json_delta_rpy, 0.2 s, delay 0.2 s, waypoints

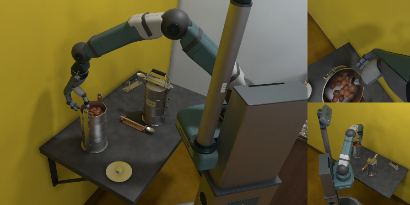R 296 543 193, -27 -37 -89, 48 75 -46, 40, tips 14 19 125, 21 74 126, 4 73 125. Base. Camera -683 583 964, 75 -27 -60, -27 -96 9

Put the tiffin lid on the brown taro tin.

{"arm": {"position": {"x": -1.3, "y": -1.0, "z": 22.5}, "thumb": {"thumb_x": 0.2, "thumb_y": -0.5, "thumb_z": -0.1}, "index": {"index_x": 0.0, "index_y": 0.1, "index_z": 0.0}, "middle": {"middle_x": 0.0, "middle_y": 0.1, "middle_z": 0.8}}, "base": {"forward": -0.3, "left": 0.0, "turn_left": 0.0}}
